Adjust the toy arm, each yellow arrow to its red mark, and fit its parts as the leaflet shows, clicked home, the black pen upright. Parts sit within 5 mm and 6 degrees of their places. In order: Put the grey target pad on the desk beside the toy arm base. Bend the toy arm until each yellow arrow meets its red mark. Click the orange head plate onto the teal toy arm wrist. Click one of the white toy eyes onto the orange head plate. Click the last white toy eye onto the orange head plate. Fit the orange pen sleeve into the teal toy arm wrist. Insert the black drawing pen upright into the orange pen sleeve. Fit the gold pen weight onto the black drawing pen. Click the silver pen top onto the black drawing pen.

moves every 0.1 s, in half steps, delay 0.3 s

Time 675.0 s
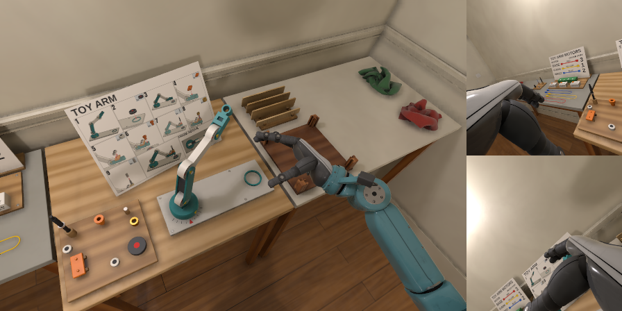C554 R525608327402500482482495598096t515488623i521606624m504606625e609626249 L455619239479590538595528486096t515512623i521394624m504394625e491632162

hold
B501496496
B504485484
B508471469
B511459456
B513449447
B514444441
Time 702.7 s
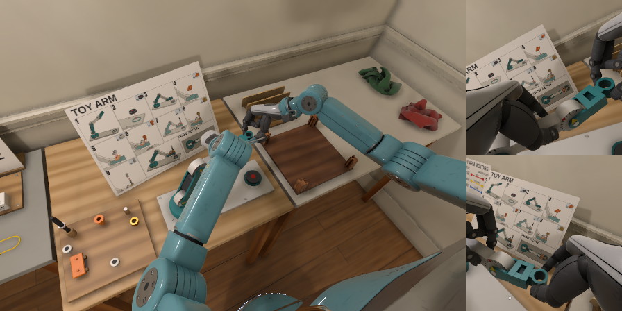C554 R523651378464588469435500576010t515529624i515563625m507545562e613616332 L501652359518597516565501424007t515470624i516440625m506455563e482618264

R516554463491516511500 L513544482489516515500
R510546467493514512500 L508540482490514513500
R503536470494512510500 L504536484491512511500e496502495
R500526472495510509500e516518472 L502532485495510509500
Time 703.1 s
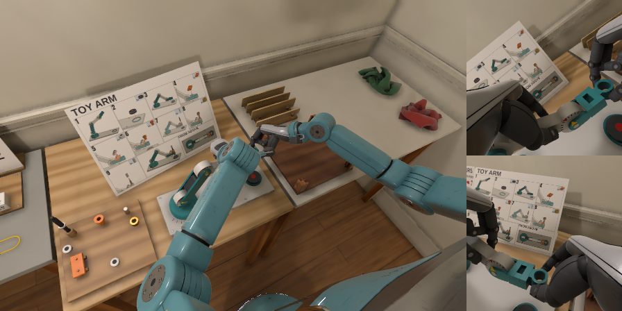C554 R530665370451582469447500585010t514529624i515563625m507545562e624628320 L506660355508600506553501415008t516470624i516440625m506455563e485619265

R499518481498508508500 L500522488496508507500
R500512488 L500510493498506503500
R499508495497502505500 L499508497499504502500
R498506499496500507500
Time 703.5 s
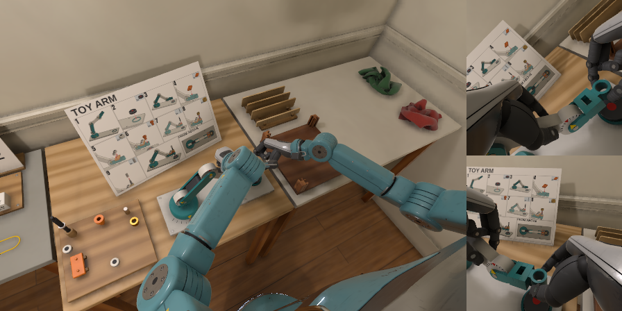C554 R531672365444577470454500589010t515529624i515563625m507545562e627632313 L507665352501600501547500412008t515470624i516440625m506455563e484620264

R500506500495500509500 L498504499
R500506500495500509500 L498502499
R499506502496500507500 L498502499501498498500
R499504502
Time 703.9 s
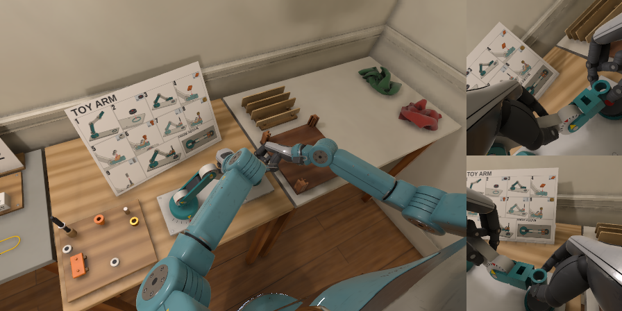C554 R531673364440574469454500589010t515529624i515563625m507545562e628633312 L507666352500600500545501411008t515470624i516440625m506455563e484620264

hold
R500502500
hold
Rt504524492i504478491 Lt503475491i505523490
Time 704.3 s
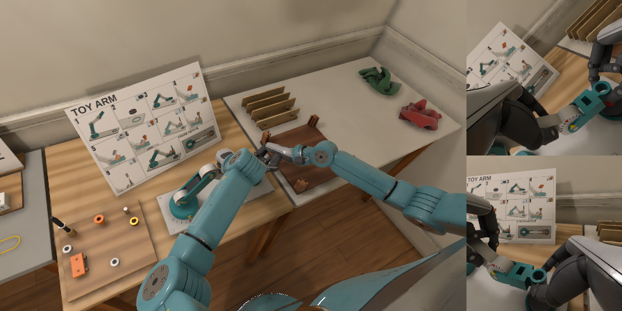C554 R531674364438571468454500589010t515529624i515563625m507545562e628633313 L507666352500600501546501411008t515470624i516440625m506455563e484620264

Rt501508498i501492498 Lt501491498i502508498
Rt500499500i500501500 Lt500501500i500499500
Rt500499500i500501500 Lt500501500i500499500
Rt500499500i500502500 Lt500502500i500499500
Rt500498500i500502500 Lt500502500i500498500
Rt500495500i500505500m500500502 Lt500505500i500494500m500500502
Rt500489500i500511500m500499506 Lt500509500i500488500m500499504
Rt500491500m500499508 Lt500510500i500487500m500501507
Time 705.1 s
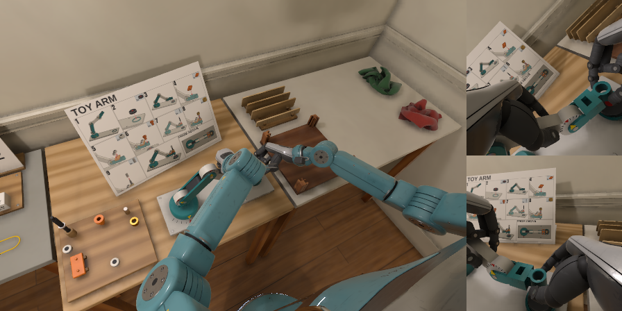C554 R531674364438571468454500589015t515526624i515566625m507545562e628633312 L507666352500600501546501411012t515473625i515437626m506455563e484620264

Rt500495500m500499507 Lm500502511
Rm500500506 Lm500501510
Ri500501500 Lm500501509
Lm499499508
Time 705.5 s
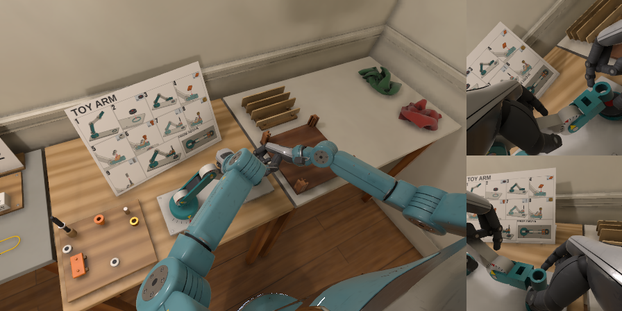C554 R531674364438571468454500589029t515516624i515576625m507543570e628633312 L507665352500600501546501411028t515483625i515424626m507456569e484620264

hold
R502498501 L494504499498500499500
R509490505 L494488499m500498504
R519478511 L495468497m500498503
R532462516 L501446489m500498501
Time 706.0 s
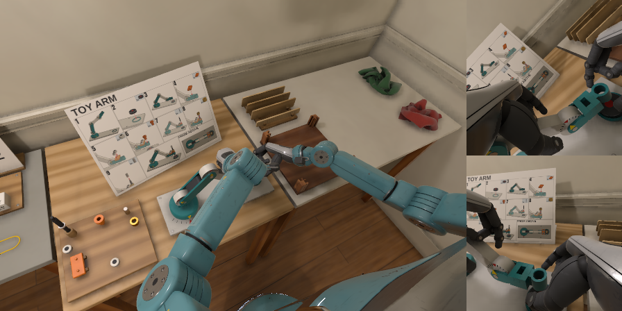C554 R531674364438571468454500589029t515516624i515577625m507544574e628633312 L507665352500600501545501411029t515484625i515423626m506458577e484620264

R547450518501500498500 L513434473502500497500m500499497
R560444516503500495500 L528450442503500495500m500501495
R567440511505500491500 L534476413502500492500m500502497e477522452
R572438507504498489500 L522496397503500490500m500501498e468528431
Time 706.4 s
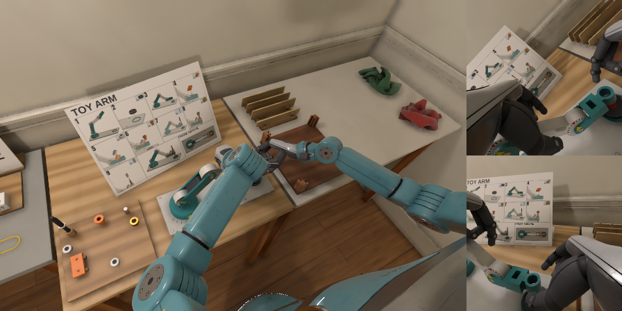C554 R536668367438572468454500589029t515516624i515577625m507544574e634631314 L507657350500600501546501411031t515484625i516422626m506455579e482618264

R573440505505498487500 L500510396504500489500m500500499e459526414
R569446505507500488500 L466524411504500489500e448516401
R559452502506500490500 L433536427503500490500e440500395
R545464502502498492500 L415542440503500490500e440486396
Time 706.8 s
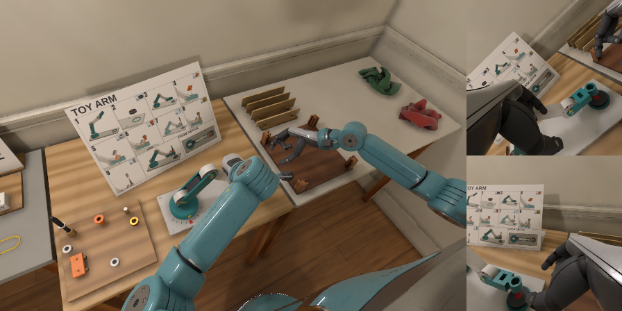C554 R551656369443577471454500589029t515516624i515577625m507544574e647625316 L512652333506600504546501411030t515484625i516422626m506457575e475624250

R530476503501498494500 L411542447503500490500e442476400
R515488502 L408540452502500492500
L404536454504500493500
L400532457505500491500
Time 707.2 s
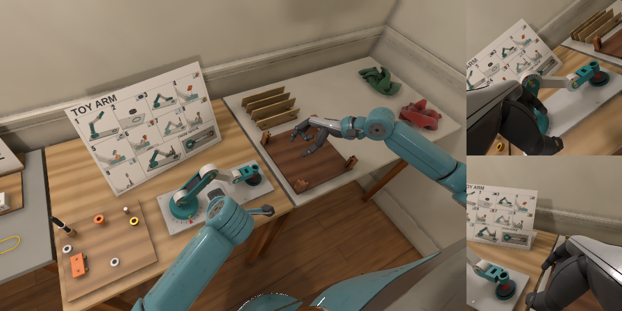C554 R562647370448581473454500589029t515516624i515577625m507544574e656619317 L498660318513599507546500411030t515484625i515422626m506456575e463622228

L399528459505500491500
L397524459505500491500
R500500500 L396522461503500490500
L395516465503500490500
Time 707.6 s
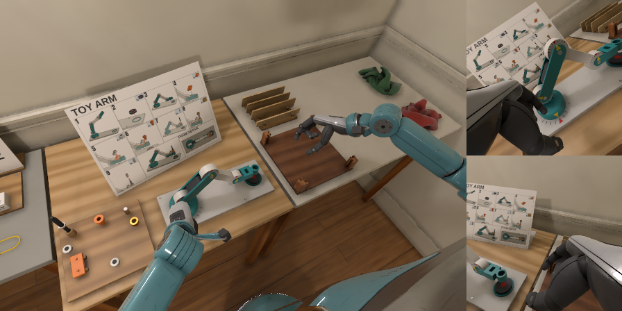C554 R563646370449582474454500589029t515516624i515577625m507544574e656619317 L478667309519598510546500411030t515484625i515422626m506456575e454613212

L394512467504500493500
L393510469504500493500
L393508469505500491500
L391506470505498491500
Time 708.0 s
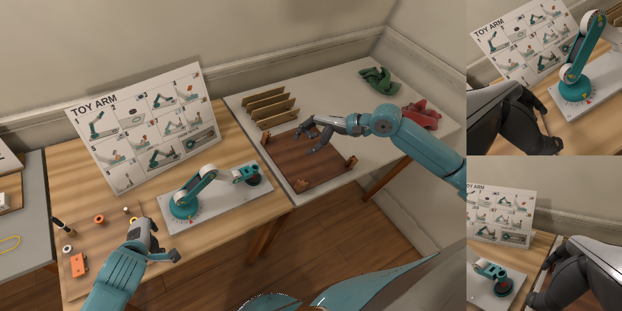C554 R563646370449582473454500589029t515516624i515577625m507544574e656619317 L457671301525596512545500411030t515484625i515422626m506456575e448601203

L388506470504498493500
L390506471504500493500
L396506473505500491500
L403506472504500493500
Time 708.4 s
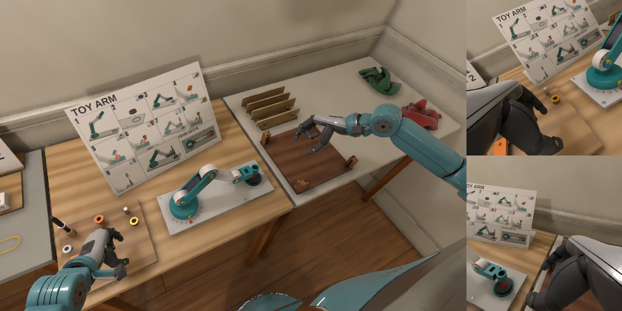C554 R563646370449582473454500589029t515516624i515577625m507544574e656619317 L434672295530594516546500411030t515484625i515422626m506456575e445595203

L411504474504500493500
L430504481
L452504487502500497500
L474502492
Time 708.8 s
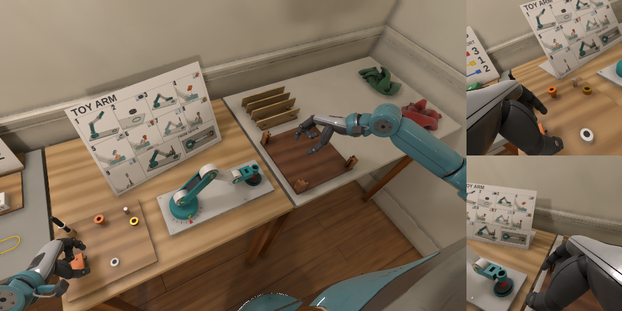C554 R563646370449582473454500589029t515516624i515577625m507544574e656619317 L413673289536592518546500411030t515484625i515422626m506456575e447601210

hold
hold
hold
hold
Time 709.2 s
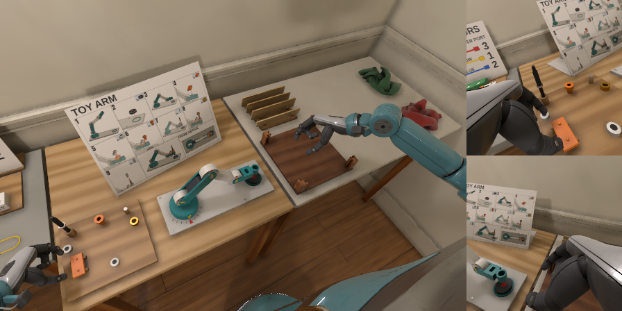C554 R563646370449582473454500589029t515516624i515577625m507544574e656619317 L404674287538590520546500411030t515484625i515422626m506456575e448603216

L506514501t500502500i500498500
L511526504t500508500i500492500
L518538508t500512500i500488500
L520540509
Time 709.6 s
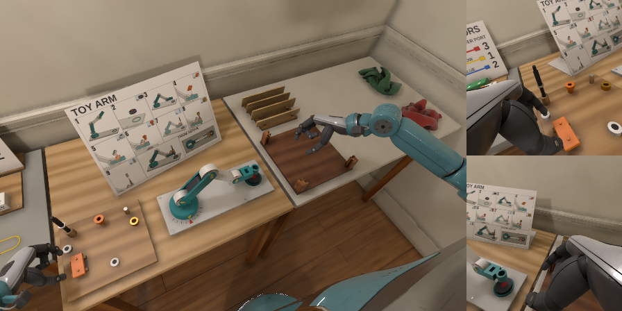C554 R563646370449582473454500589029t515516624i515577625m507544574e656619317 L404674287538590520546500411030t515484625i515422626m506456575e448604216

L518538508
L511530504
L505518503
hold
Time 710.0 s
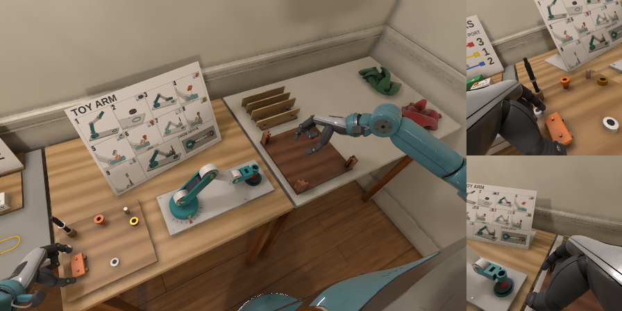C554 R563646370449582473454500589029t515516624i515577625m507544574e656619317 L408681288538590520546500411046t515494625i515412626m506456575e450607218

hold
hold
hold
hold
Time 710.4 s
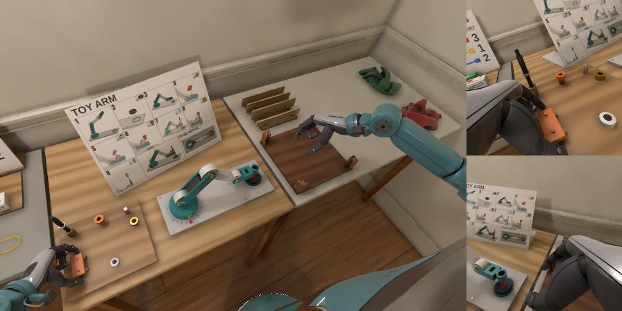C554 R563646370449582473454500589029t515516624i515577625m507544574e656619317 L409685289538590520546500411048t515497625i515410626m506456575e451609220

L498500499
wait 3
Lt500496500i500504500
hold
Lt500496500i500504500
Lt500496500i500504500
Li500504500
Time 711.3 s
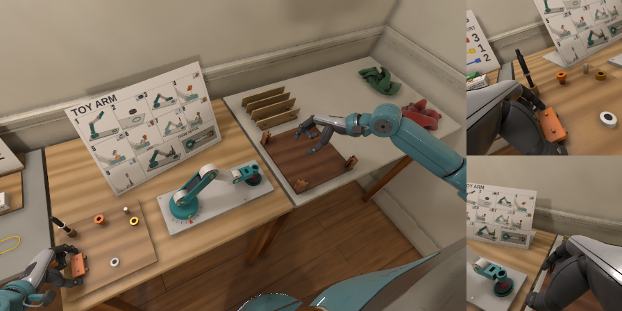C554 R563646370449582473454500589029t515516624i515577625m507544574e656619317 L409685289538590520546500411046t515495625i515412626m506456575e451609220

Lt500497500i500504500
Lt500497500i500504500
Lt500497500i500504500
Lt500501500i500501500
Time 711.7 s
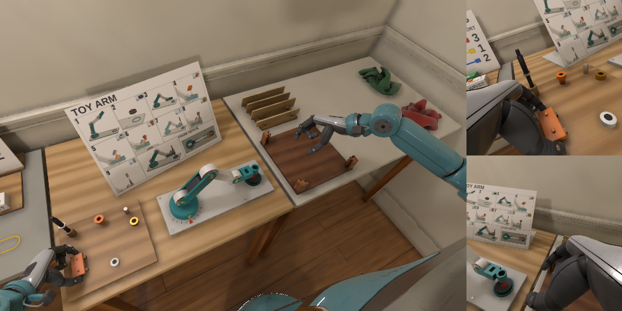C554 R563646370449582473454500589029t515516624i515577625m507544574e656619317 L409685289538590520546500411038t515490625i516418626m506456575e451609220

Lt500495500i500506500m500500499
Lt501488499i501512499m500500497
Lt501483498i501515498
L500492500m500500497
L500480500t501483498i501517497m500500497
L498474499m500500497
L498472499m500500497
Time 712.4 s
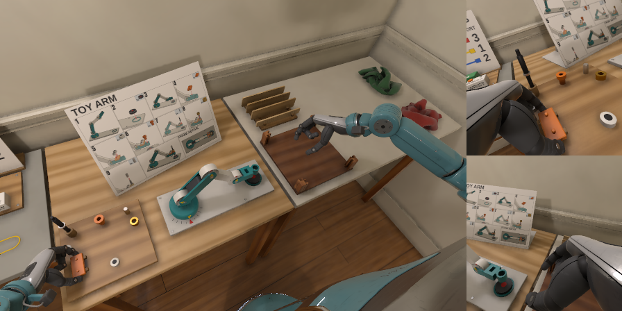C554 R563646370449582473454500589029t515516624i515577625m507544574e656619317 L409685289538590520546500411035t515488624i515421626m506456572e451609220

L500478500m500500497
hold
L502498501500502500500m500500497
hold
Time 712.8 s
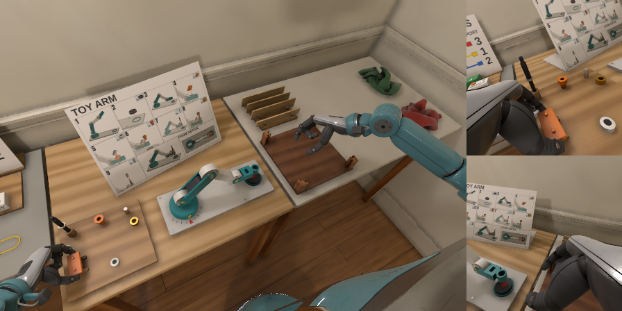C554 R563646370449582473454500589029t515516624i515577625m507544574e656619317 L409679289538590520546500411035t515488624i515421625m506456568e449606215

Lt500483498m501500497
hold
hold
L506486501m500499499
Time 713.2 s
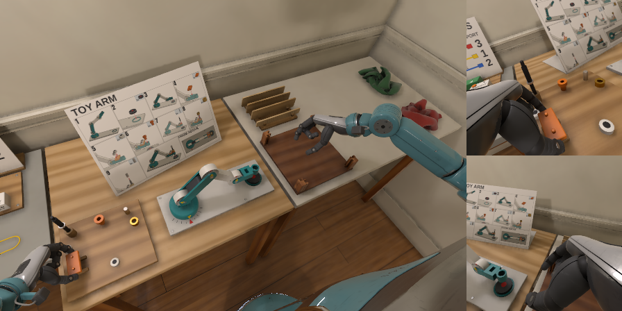C554 R563646370449582473454500589029t515516624i515577625m507544574e656619317 L409679289538591519545500411035t515488624i515421625m506456565e449606216

L518472505
L546478512
L578490521
L597498528
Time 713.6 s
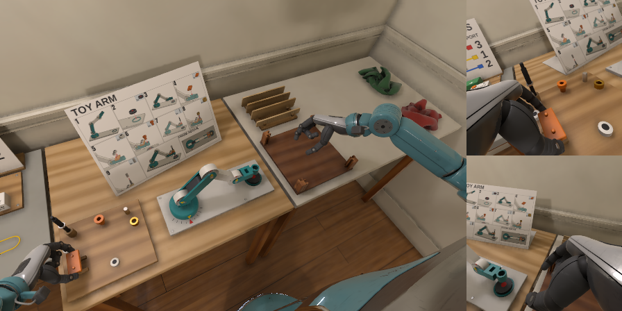C554 R563646370449582473454500589029t515516624i515577625m507544574e656619317 L410676289538591519545500411035t515488624i515421625m507455563e448604212

L603500529
L605500530e491476488
L607498531
L607498531
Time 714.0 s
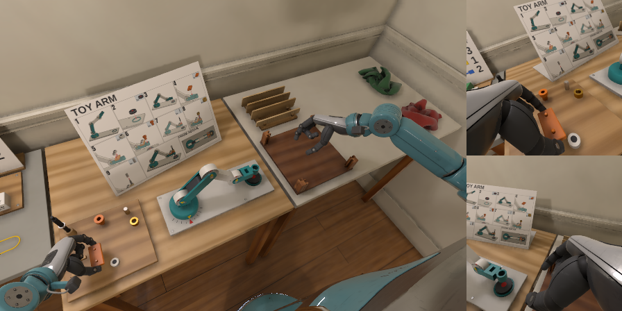C554 R563646370449582473454500589029t515516624i515577625m507544574e656619317 L429675294537591519545500411035t515488624i515421625m507455563e447600205

L607500531
L607498531
L605494535
L601488537
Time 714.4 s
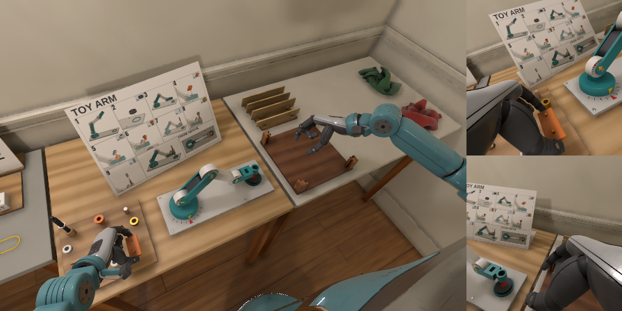C554 R563646370449582473454500589029t515516624i515577625m507544574e656619317 L448675300538591519545500411035t515488624i515421625m507455563e446598205

L598486538
L597482539
L598478542
L598474542
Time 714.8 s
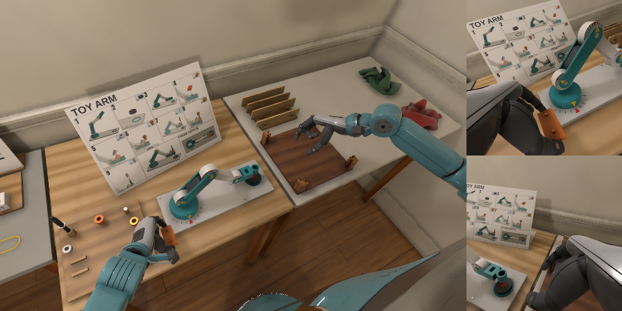C554 R563646370449582473454500589029t515516624i515577625m507544574e656619317 L470673307538590519545500411035t515488624i515421625m507455563e451607206

L596470546
L593466546
L591466550
L588468555
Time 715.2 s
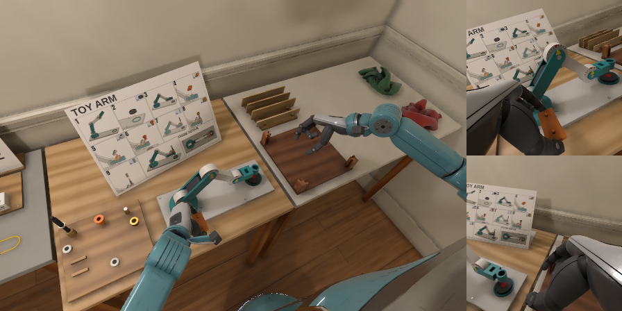C554 R563646370449582473454500589029t515516624i515577625m507544574e656619317 L490668316538590519546500411035t515488624i515421625m507455563e459619214

L582470563e549522583
L572476576e550512591
L558484588e552502594
L540496599e549494592
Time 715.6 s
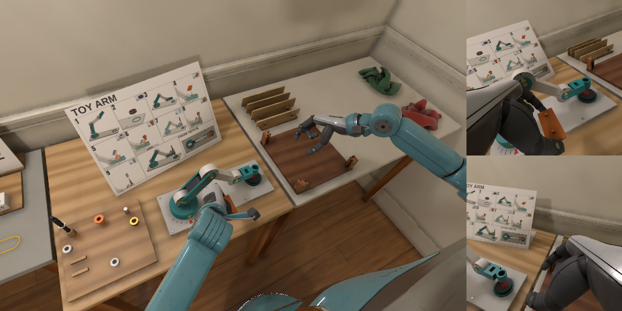C554 R563646370449582473454500589029t515516624i515577625m507544574e656619317 L511661329538590519545500411035t515488624i515421625m507455563e471628232

L525504602e544484588
L514514596
L508520583
L503528550
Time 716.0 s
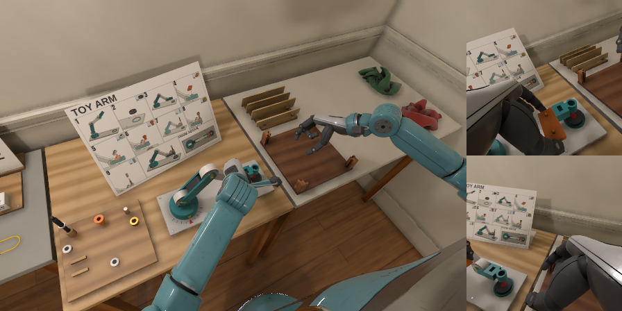C554 R563646370449582473454500589029t515516624i515577625m507544574e656619317 L521659348538591519545500411035t515488624i515421625m507455563e481627252

L498530520
L496526502
L497514501
hold
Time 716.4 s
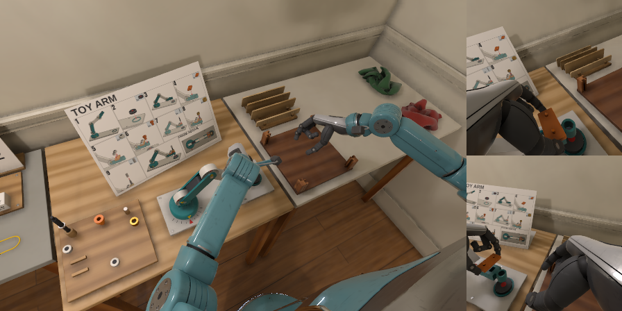C554 R563646370449582473454500589029t515516624i515577625m507544574e656619317 L522664360538591519545500411035t515488624i515421625m507455563e488624260

hold
hold
L501504498500498504500
L501510498498498508500
L502514501
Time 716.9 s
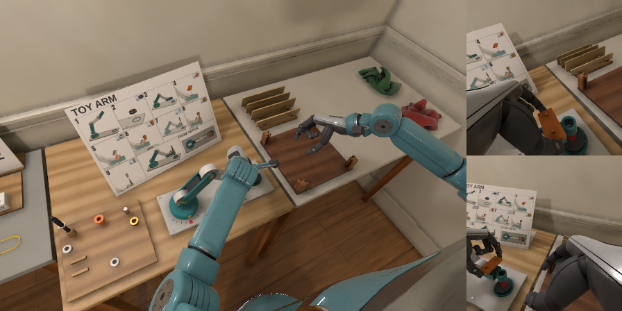C554 R563646370449582473454500589029t515516624i515577625m507544574e656619317 L522666360538590519545500411035t515488624i515421625m507455563e488625260

L500514500
L500516500
L500516500
hold
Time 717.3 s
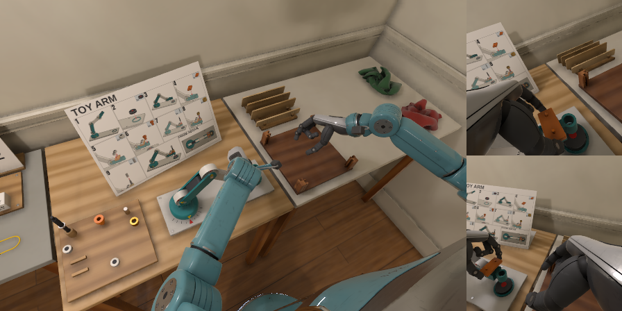C554 R563646370449582473454500589029t515516624i515577625m507544574e656619317 L522668360535592519546501411035t515488624i515421625m507455563e490625261

L498506499
hold
hold
hold
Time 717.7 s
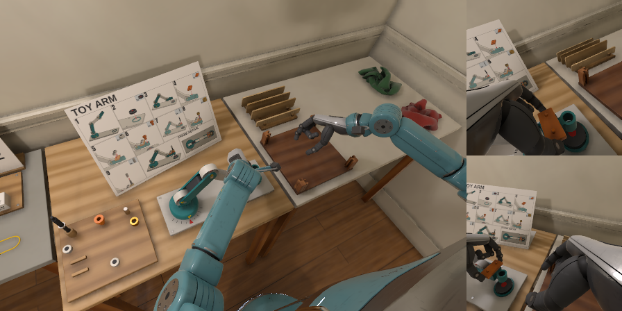C554 R563646370449582473454500589029t515516624i515577625m507544574e656619317 L522670360535592519546501411035t515488624i515421625m507455563e490625260

L500498500
L500494500
L500494500
hold
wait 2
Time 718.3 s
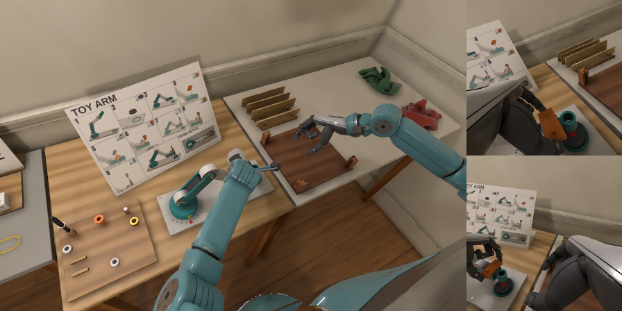C554 R563646370449582473454500589029t515516624i515577625m507544574e656619317 L522669360535592519546501411035t515488624i515421625m507455563e490625260

Lt500491499i501508499
Lt500499500i500500501
Lt500501500i500499500
Lt500502500i500499500
Lt500502500i500498499
Lt500502500i500498500
Lt500506500i500493500m500501504
Lt500504500m500502507
Lt500502500m500502507
Lm499500506
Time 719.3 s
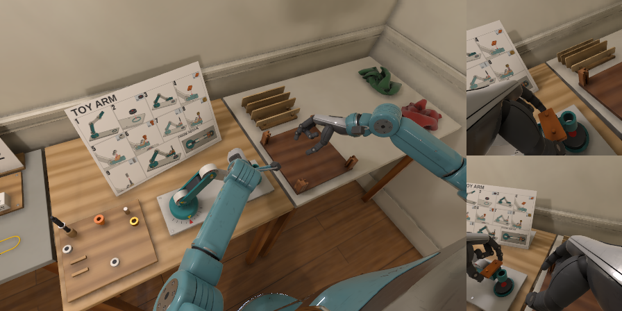C554 R563646370449582473454500589029t515516624i515577625m507544574e656619317 L522669360535592519546501411041t515492624i515417625m507455563e490625260

L497490498m499499505
L490474494
L486462476
L489458447500498500500e462506462
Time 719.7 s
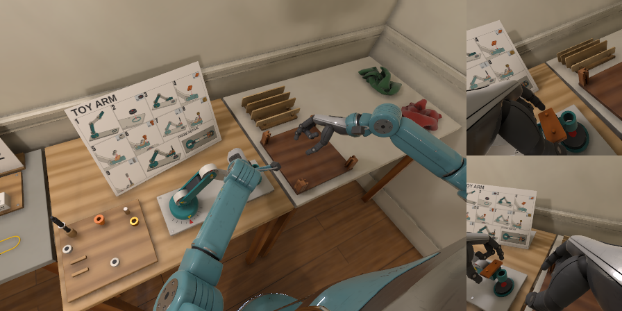C554 R563646370449582473454500589029t515516624i515577625m507544574e656619317 L522669360535592519546501411046t515495624i515412625m506457571e489625260

L494464418500496500500
L499476398500494500500
L491490391498494499500
L474498393499494497500
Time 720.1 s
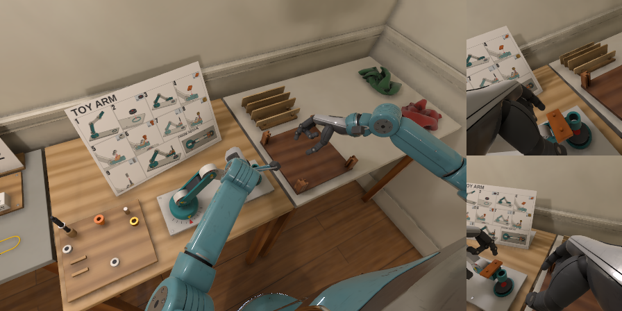C554 R563646370449582473454500589029t515516624i515577625m507544574e656619317 L520662355534592519547501412046t515495624i515412625m506456574e485626256

L453506402499492497500e451500405
L431516415498492499500
L415522431498494499500
L406528442500494500500
